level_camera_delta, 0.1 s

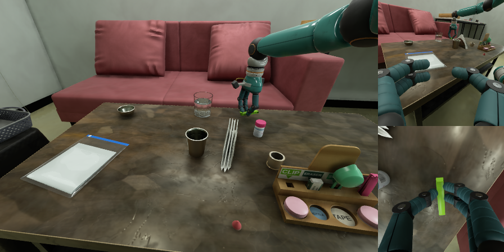R 239 301 611, -1 100 0, -28 0 96, 9, tips 0 -14 145, 12 12 146, -12 12 146. L -430 223 128, 70 6 71, 71 -4 -70, 34, tips 0 26 130, 12 -25 131, -12 -25 130. Base. Head -39 32. Camera 340, 0 52 85, 100 0 0

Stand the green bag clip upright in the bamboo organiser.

R503497500500500500491t500508497i500494498m500494498 L500500500500500500501t500500500i500500500m500500500 B500500500
